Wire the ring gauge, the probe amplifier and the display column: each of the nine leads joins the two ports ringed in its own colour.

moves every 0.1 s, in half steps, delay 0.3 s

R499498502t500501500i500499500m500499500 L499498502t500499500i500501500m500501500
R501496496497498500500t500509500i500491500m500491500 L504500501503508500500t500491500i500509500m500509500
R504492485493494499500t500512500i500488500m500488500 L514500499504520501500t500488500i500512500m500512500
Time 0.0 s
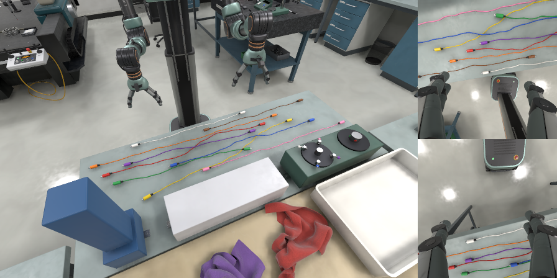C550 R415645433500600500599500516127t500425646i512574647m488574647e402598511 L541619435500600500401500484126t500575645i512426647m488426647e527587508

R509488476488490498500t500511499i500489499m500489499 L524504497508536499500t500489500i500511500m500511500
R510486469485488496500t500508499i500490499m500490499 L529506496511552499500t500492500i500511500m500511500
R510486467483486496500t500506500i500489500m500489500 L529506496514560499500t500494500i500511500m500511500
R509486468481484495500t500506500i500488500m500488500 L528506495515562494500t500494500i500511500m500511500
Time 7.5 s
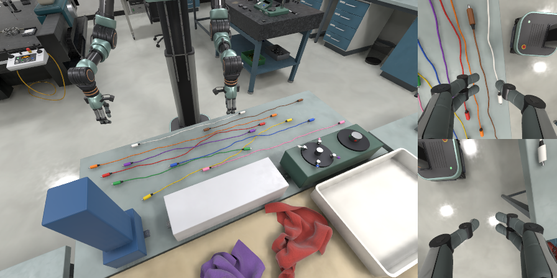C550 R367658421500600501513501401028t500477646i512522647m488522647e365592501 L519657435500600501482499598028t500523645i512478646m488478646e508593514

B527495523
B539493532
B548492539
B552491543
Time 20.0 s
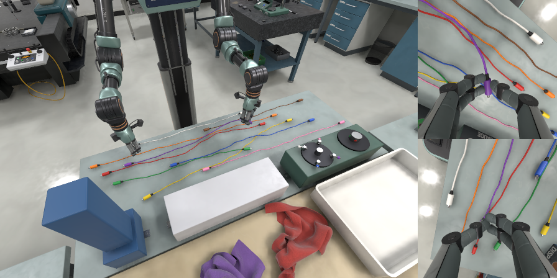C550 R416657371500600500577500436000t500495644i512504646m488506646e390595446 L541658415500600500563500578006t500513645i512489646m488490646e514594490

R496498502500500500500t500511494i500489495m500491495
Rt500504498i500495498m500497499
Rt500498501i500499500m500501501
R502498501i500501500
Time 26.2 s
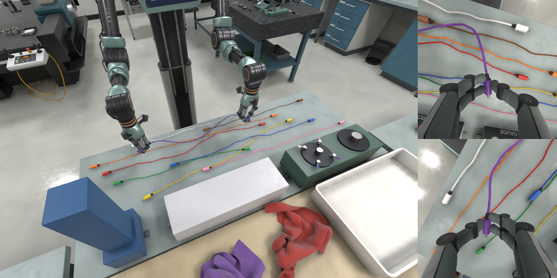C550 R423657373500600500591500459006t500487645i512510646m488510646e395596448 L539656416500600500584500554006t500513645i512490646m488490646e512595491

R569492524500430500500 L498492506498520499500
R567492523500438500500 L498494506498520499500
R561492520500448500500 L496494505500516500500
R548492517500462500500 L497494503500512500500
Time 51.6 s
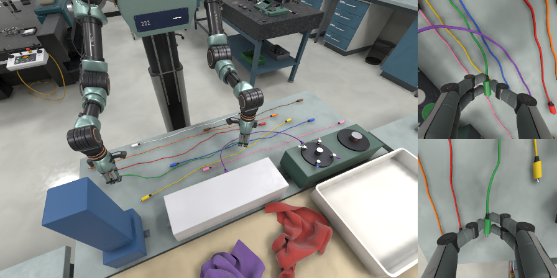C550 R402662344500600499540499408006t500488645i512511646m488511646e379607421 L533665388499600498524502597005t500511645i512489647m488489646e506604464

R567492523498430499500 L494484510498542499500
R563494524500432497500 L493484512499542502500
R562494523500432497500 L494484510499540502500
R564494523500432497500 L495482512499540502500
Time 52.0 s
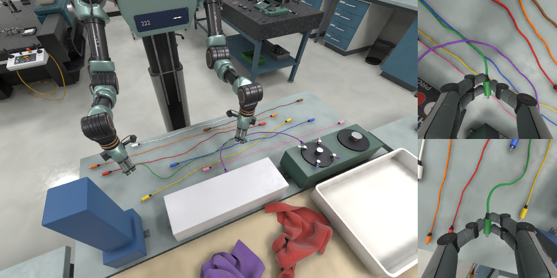C550 R416656348502600498578498438006t500488645i512511646m488511646e387609424 L532661390499600497552503586005t500511645i512489647m488489646e505606466

R566492524498432499500 L495484512499542502500
R570492525498430499500 L495484512499542502500
R570492525500434497500 L495482512499538502500
R570494525501440498500 L493482512499536502500
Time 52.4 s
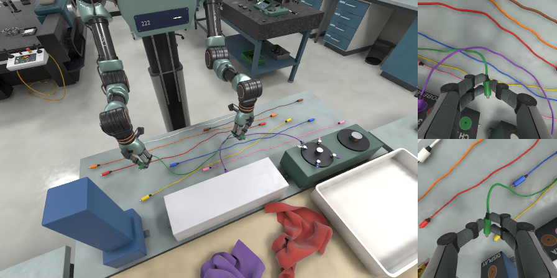C550 R429656353504600499599496484006t500488645i512511646m488511646e397610426 L530658392497600497575504566005t500511645i512489647m488489646e504607468

R560494522500454500500 L494484510499528502500
R547494519500466497500 L495486509500520500500
R525496511500482497500 L498492506500512500500
hold
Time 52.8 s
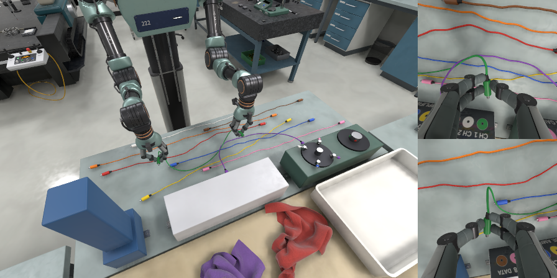C550 R445654358505600501594495533006t500488645i512511646m488511646e409609429 L529655394495600497591506541005t500511645i512489647m488489646e503608469

R499498502500500500500
hold
hold
hold
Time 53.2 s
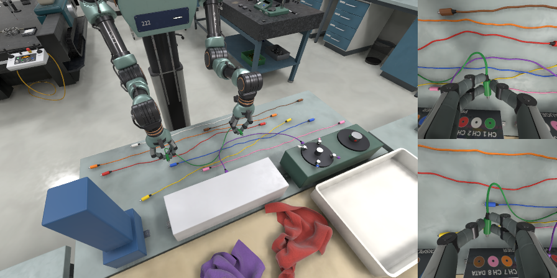C550 R451654361506600502588494547006t500488645i512511646m488511646e414608430 L528653395494600497595506531005t500511645i512489647m488489646e503608469

hold
L497496503
hold
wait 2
B501502500
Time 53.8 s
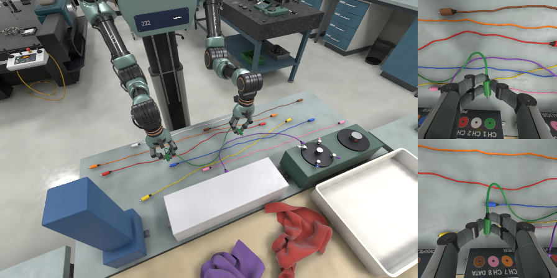C550 R451654361506600502588494547006t500488645i512511646m488511646e414608430 L528653395494600498595506532005t500511645i512489647m488489646e503608469

B503509500
B505520499
B508531499
B511540499
B514547499
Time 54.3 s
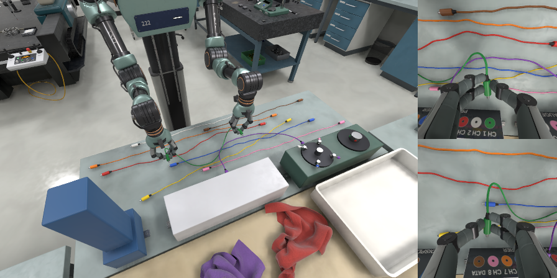C550 R452654361506600502588494547006t500488645i512511646m488511646e415608430 L529653395494600498595506532005t500511645i512489647m488489646e504608470

B515554498
B516559498
B518563498
B518565498
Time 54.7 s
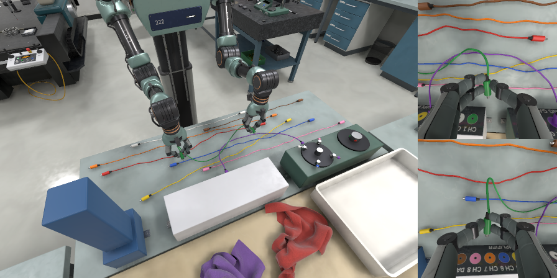C550 R469654363506600502588494547006t500488645i512511646m488511646e432608433 L546653397494600498595506531005t500511645i512489647m488489646e521608472

B518564498
B518564498
B517559498
B515554499
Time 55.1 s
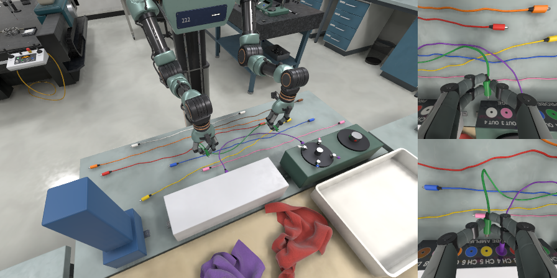C550 R495654366506600502588494546006t500488645i512511646m488511646e458608437 L572653400494600498595506531005t500511645i512489647m488489646e548608475

B513548499
B511540499
B509532499
B506523499
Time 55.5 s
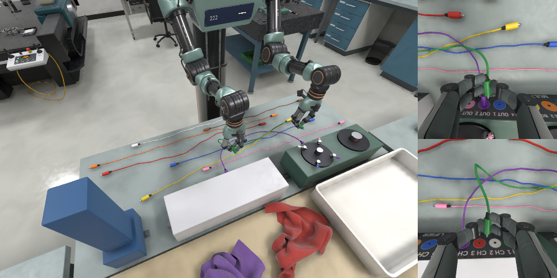C550 R523654370505600502589494546006t500488645i512511646m488511646e485608440 L600653403494600498595507530005t500511645i512489647m488489646e575608478

B503513499
L494496500
hold
hold
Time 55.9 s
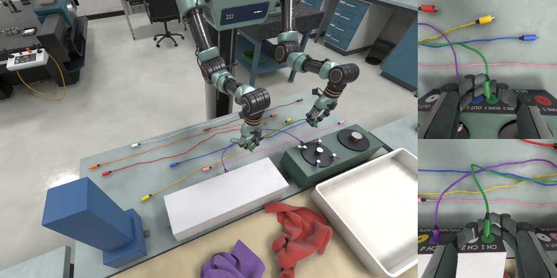C550 R536654372505600502589494546006t500488645i512511646m488511646e500608442 L614653405494600498595507530005t500511645i512489647m488489646e590608480

hold
hold
Rt500519491
hold
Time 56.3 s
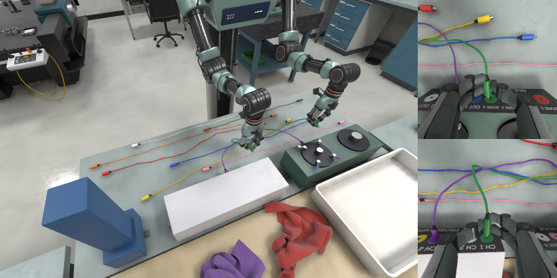C550 R537654372506600502589494546006t500488645i512511646m488511646e501608443 L614653405494600498595506530005t500511645i512489647m488489646e591608480

hold
hold
hold
R502510491 L506512492
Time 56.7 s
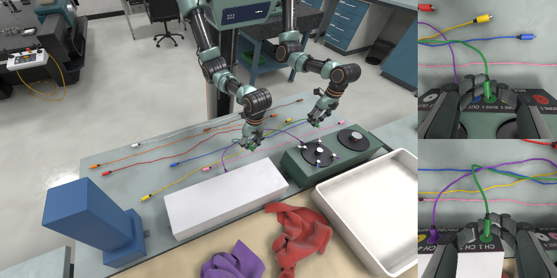C550 R538654372506600502589494546007t500488645i512511646m488511646e501608443 L615653405494600498595506530005t500511645i512489647m488489646e591608480

R507524480 L514528483500502500500
R509536476 L515540479
R508544481 L510546479498504499500
R507536488t500521490i500483492m500484493 L504538485
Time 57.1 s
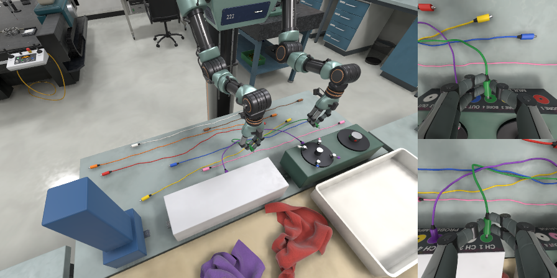C550 R537655371506600502589494546007t500488645i512511646m488511646e501608442 L615654404494600498595506530005t500511645i512489647m488489646e592608479

R504524495 L500524494
R500510500t500520490m500485493 L500510500
hold
hold
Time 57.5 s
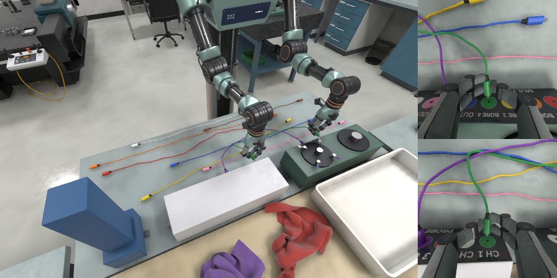C550 R540664367505600503589494545006t500488645i512511646m488511646e502605437 L618664399494600498596506528005t500511645i512489647m488489646e595605476

L499498502
hold
hold
hold
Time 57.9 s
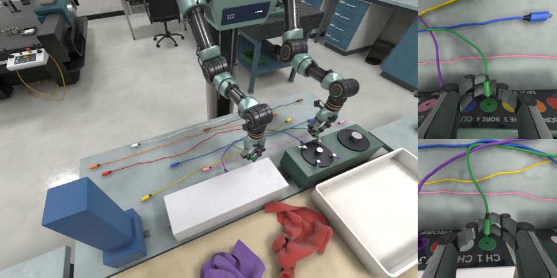C550 R540665366506600502589494546006t500488645i512511646m488511646e502605437 L618665399495600497596506528005t500511645i512489647m488489646e595605476

hold
hold
R504498495 L504498495
R509498489502500501500 L506500490
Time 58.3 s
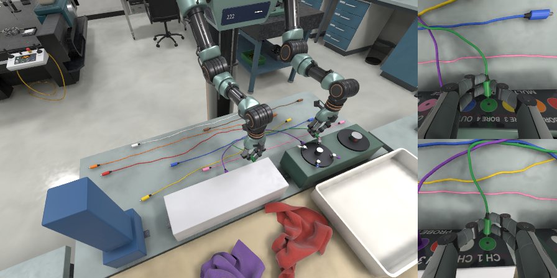C550 R540665366506600502589494546006t500488645i512511646m488511646e502605437 L618665399495600497596506528005t500511645i512489647m488489646e595605476

R507496488 L506498487
R506496490 L503498490502500501500
R504498493 L504496493
R504498493 L502498494
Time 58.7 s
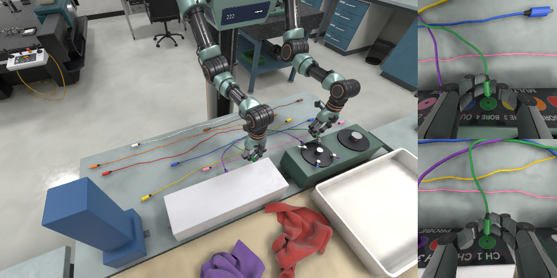C550 R540665365506600502589494546006t500488645i512511646m488511646e503603435 L619665398495600497596506528005t500511645i512489647m488489646e596604475

R502496491 L504496493
R503494490 L503496490
R504496485t500522489i500481491m500483492 L506496487
R507496482t500525487i500479490m500481491 L507496482498500499500
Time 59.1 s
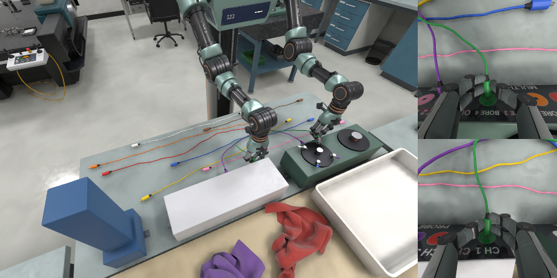C550 R542665363505600503589494546006t500488645i512511646m488511646e504601432 L620666396494600498596506528005t500511645i512489647m488489646e597602472

R508494478t500527484i500477488m500479489 L508496481
R509494476t500527485 L509494476
R510494472 L510494472
R513494469t500528484i500478490 L512496471
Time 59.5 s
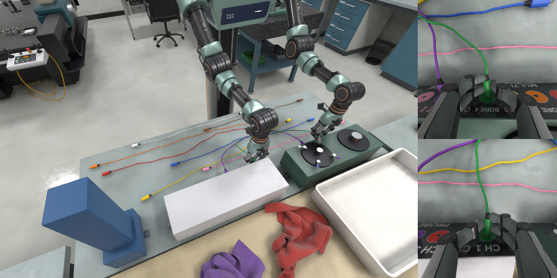C550 R542665362505600504589494546006t500488645i512511646m488511646e504598430 L620665395494600499596506528005t500511645i512489647m488489646e599599470

R511496475
R509496476
R507496485 L506498484
R502498494 L502498494
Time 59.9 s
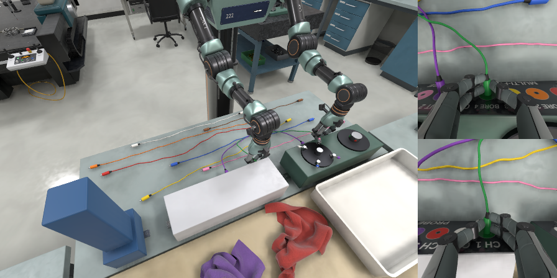C550 R543665360504600505589494546006t500488645i512511646m488511646e505595426 L621665393494600500596506528005t500511645i512489647m488489646e600596467

R500498500 L499498502
R499498504 L498500506
R499498504
hold
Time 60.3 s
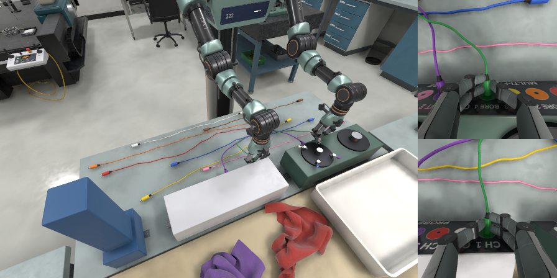C550 R543665361505600504589494546006t500488645i512511646m488511646e505597428 L621665393494600499596506528005t500511645i512489647m488489646e599598468

hold
Rt500515493i500489495m500489495 Lt500475486i500520490m500520490
Rt500501500i500500501m500499500 Lt500489494i500508496m500508496
Rt500499500i500501500m500501500 Lt500505499i500494499m500494499
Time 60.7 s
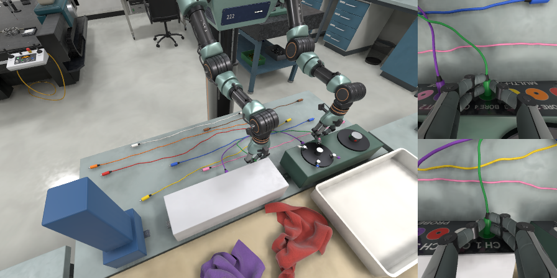C550 R543665361505600503589494546006t500488645i512510646m488511646e504599430 L621665393494600498596506528005t500511645i512489647m488489646e598600470

Rt500498500i500502500m500502500 Lt500511500i500489500m500490500
Rt500497499i500503499m500503499 Lt500512501i500488500m500489500
Rt500492500i500509500m500508500 Li500492501m500493501
Rt500491500i500510500m500508501 Lt500503500i500497500
Rt500494500i500507500m500506501
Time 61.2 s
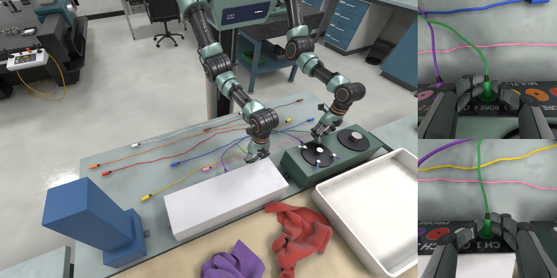C550 R543665361505600503589494546010t500485646i512512647m488513646e504599430 L621666394494600498596506528015t500516644i512485646m488484646e598600470

Rt500498500 Lt500499500m500501500
Lm500501500
R496488507m500501500 L496486507
R491468514 L494464516
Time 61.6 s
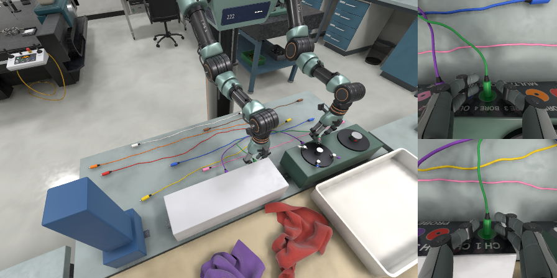C550 R543665361505600503589494545027t500477645i512521647m488520647e504599431 L621666394494600498596506528029t500524645i512478646m488477647e598600470

R483454530500504500500 L492450538500496500500
R470448551500508500500 L491448566500492500500
R458456556500520500500 L502456578501480498500
R441472536500544500500 L534474568501456498500
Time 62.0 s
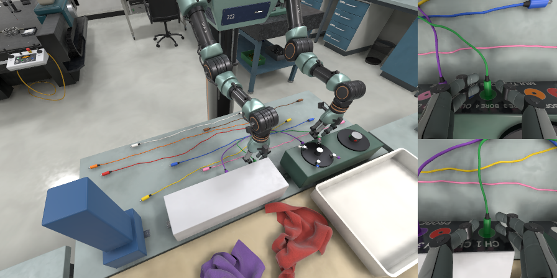C550 R542662362505600503589494545028t500477645i512522647m488521647e504601432 L620662395494600498596506528028t500523645i512478646m488478647e597602472

R430490512500562503500 L560494550501436498500
R433502493500570503500 L570504535503430500500
R440506484502570501500 L566506527503432500500
R440506484503572503500 L562504526504430498500
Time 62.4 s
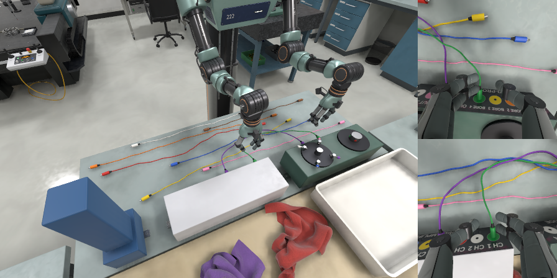C550 R533654371506600501596494529028t500477645i512522647m488522647e498609442 L622654409496600497590505544028t500523645i512478646m488478647e596610483

R441504487500570503500 L558504528503430497500
R442504488500570503500 L558502528501430498500
R445504488502566501500 L555504528503434500500
R442506485502570501500 L561504527503430500500
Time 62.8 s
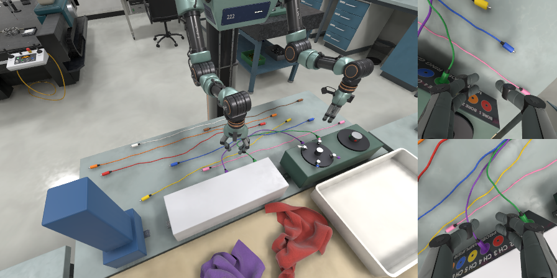C550 R520655368504600500597496477028t500477645i512522647m488522647e487611441 L636655415498600497556503583028t500523645i512478646m488478647e606610489

R439506485502568501500 L563504527501432498500
R435506484503566503500 L568504528501434498500
R435506484502558501500 L566504530502442501500
R443504486500540500500 L558502528502460501500
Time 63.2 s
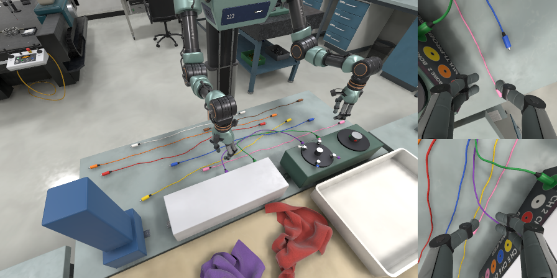C550 R507656365502600499573498432028t500477645i512522647m488522647e478611439 L649656421500600499507501600028t500523645i512478646m488478647e615609493

R461502491500520500500 L540500521500480500500
R480500496500508500500 L519500511
R494498500
hold
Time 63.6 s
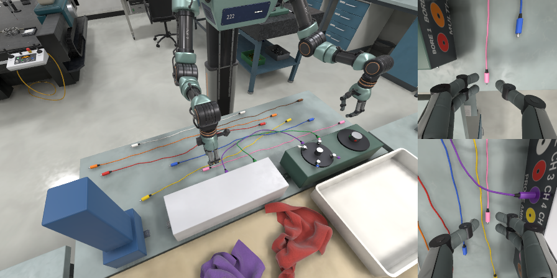C550 R495658361501600499542499409028t500477645i512522647m488522647e468609436 L662657427500600500469500595028t500523645i512478646m488478647e624605496

hold
hold
hold
L496498502
hold
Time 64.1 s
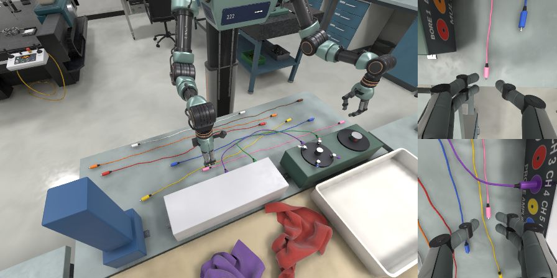C550 R492658360501600500536499407028t500477645i512522647m488522647e466608436 L666658428500600500464500593028t500523645i512478646m488478647e626605497

hold
hold
R498514499t500496500i500504500m500504500 L500514500500498500500
R498530496 L500530500
R501544496502500501500 L500546500
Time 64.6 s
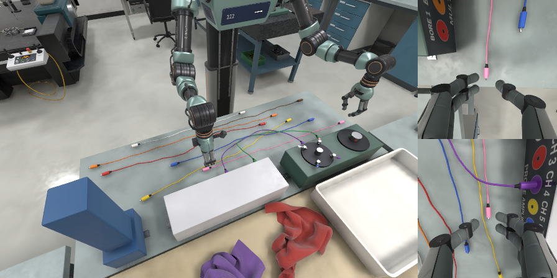C550 R492658360501600500536499407028t500477645i512522647m488522647e467609436 L665658428500600500464500593028t500523645i512478646m488478647e626605497

R500552497 L500554500
R500552500499500502500m500501500 L502554501
R499548502 L502548501
R499538504 L499538502
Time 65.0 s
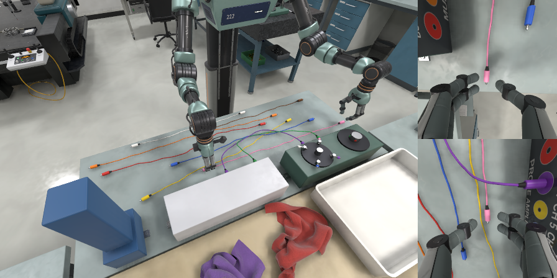C550 R492666359500600501536500407036t500473646i512526647m488525647e468608435 L666666428500600501463499593028t500523645i512478646m488478647e625605496

R497524503 L499524502
R499510502 L499510502
hold
Lm500499500
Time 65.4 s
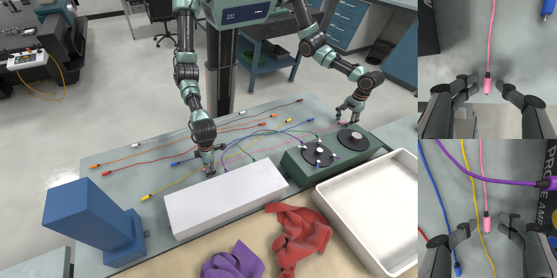C550 R492675359500600500536500407036t500473646i512526647m488526647e470609436 L666676428500600501463499593028t500523645i512478646m488478647e623605494

hold
Rt500504500i500496500m500496500 Lt500497500i500503500m500504500
Rt500505500i500495500m500495500 Lt500496500i500504500
R500502503t500505500 Lm500504500
Rt500505500i500495500m500495500 Lt500496500i500504500m500504500
Rt500505500i500495500m500495500 Lt500496500i500504500m500504500
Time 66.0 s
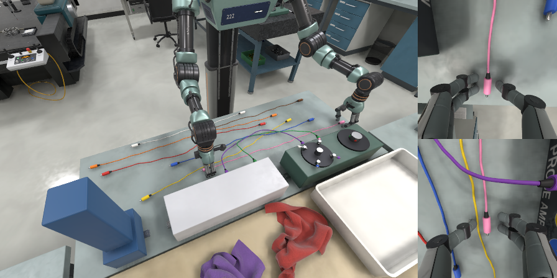C550 R491676359500600500536500407035t500474645i512525646m488525647e471609435 L666676428500600500463500593027t500523645i512478646m488479646e623605494

Rt500505500i500495500m500495500 Lt500496500i500504500m500504500
Rt500505500i500495500m500495500 Lt500495500i500504500m500504500
Rt500506500i500495500m500495500 Lt500495500i500504500m500504500
Rt500506500i500495500m500495500 Lt500495500i500504500m500504500
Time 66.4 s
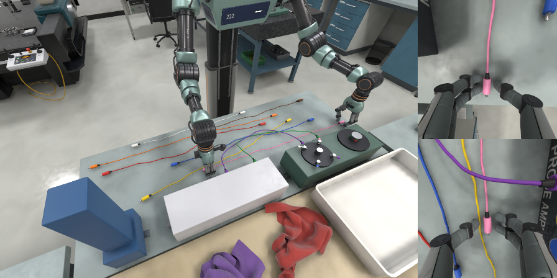C550 R491676359499600500536500407024t500478646i512519646m488519647e471609435 L666676428500600500463500593018t500519645i512483646m488484646e623605494

Rt500506500i500495500m500495500 Lt500499500i500504500m500505500
Rt500506499i500495500m500495500 Lt500495498i500503499m500503499
Rt500502499i500495500m500498500 Lt500484492i500511495m500511495
Rt500513495i500492497m500492497 Lt500474486i500518491m500518491
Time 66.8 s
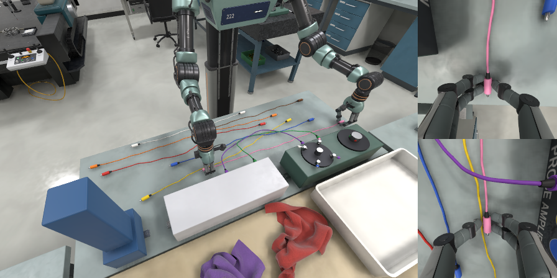C550 R491676359499600500536500407014t500483646i512513647m488513647e471609435 L666676428500600501463499593011t500516646i512487646m488488647e623605493

Rt500524489i500484492m500483492 Lt500472484i500520490m500520489
Rt500531483i500478488m500477488 Lm500520490
hold
hold
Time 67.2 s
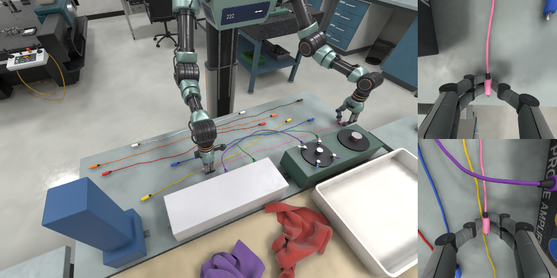C550 R491676359499600500536500407011t500483646i512511647m488511647e471609435 L666676428500600501463500593008t500514645i512489646m488490646e623605493

Lt500474486
hold
hold
hold
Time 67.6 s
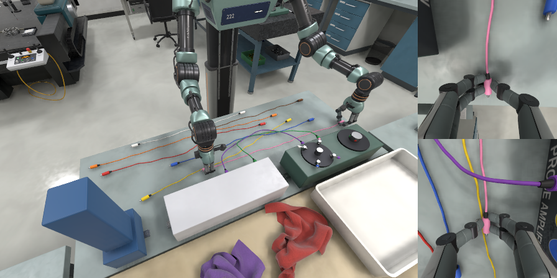C550 R492676359500600500536500407007t500486645i512510646m488510646e471609435 L666676428500600500463500593006t500513644i512489646m488490646e623605494

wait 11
R502500501 L499496502
R503492503 L491476498
R507480504500496500500 L484452494500504500500t500477488i500518491m500518491
R510468506500474500500t500526485i500481490m500480490 L477430493500526500500t500483492i500514494m500514494
R512460507500450500500t500521490i500485493m500485493 L471420494500548500500
R509462508501436498500 L458434491500562500500t500481491i500515493m500515493
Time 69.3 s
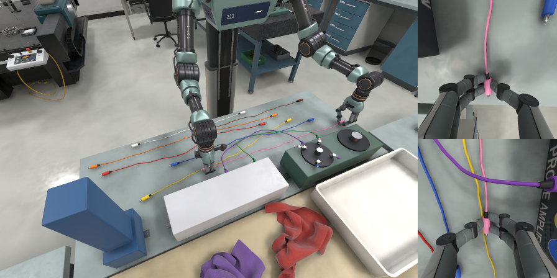C550 R492676359499600500536500407006t500486645i512510646m488510646e471609436 L665675427500600500463500593006t500512644i512489646m488490646e623605494

R508466506501430498500 L445454482500568500500t500478489i500517492m500517492
R507468504500428500500 L438474477500572500500t500479490i500516492m500516492
R507470504500428500500 L438486477500570500500t500483492i500514494m500514494
R507470504500428500500 L437490478500570500500
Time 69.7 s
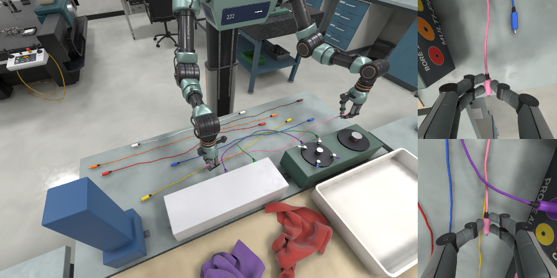C550 R494669360499600500558500419007t500486645i512510646m488510646e471609436 L660661426500600500487500599006t500513644i512489646m488490646e621607495

R509470505500428500500 L437492478500570500500
R512472505500430500500 L437492481500570500500
R516474503500430500500 L436492480499570502500
R521474502500430500500 L433492477500568500500
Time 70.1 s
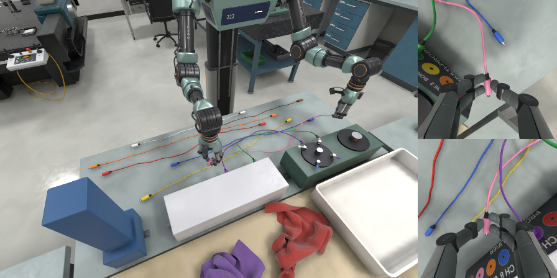C550 R496662361500600500594500467007t500486645i512510646m488510646e471609436 L646656420500600500545500589006t500513644i512489646m488490646e612609492

R524476502500436500500 L433492475500562500500
R521482502500450500500 L441492479500550500500
R517486501500462500500 L453492484500536500500
R510492503500480500500 L474496494500518500500
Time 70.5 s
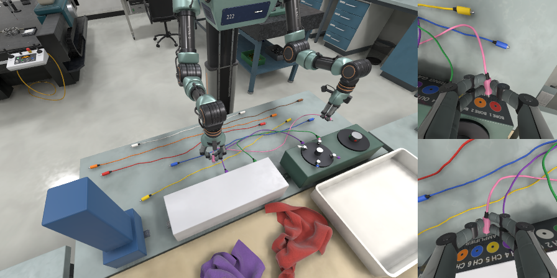C550 R500656361500600500598500519007t500486645i512510646m488510646e474609436 L632655415500600499583500555006t500513644i512489646m488490646e601611487

hold
hold
hold
hold
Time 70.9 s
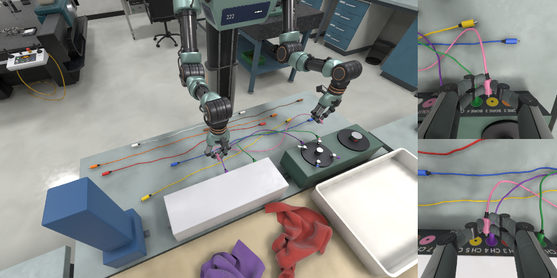C550 R503654361500600500589500546007t500487645i512510646m488510646e477609435 L622653410500600500595500531006t500513644i512489646m488490646e593610484

R499498502
L502498501
hold
hold
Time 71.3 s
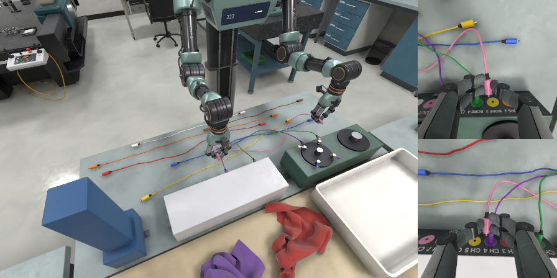C550 R504654361500600500589500546006t500487645i512510646m488510646e477609435 L622654411500600500595500530006t500513644i512489646m488490646e593610484

hold
B500496500
B501485500
B502470501
B503457501
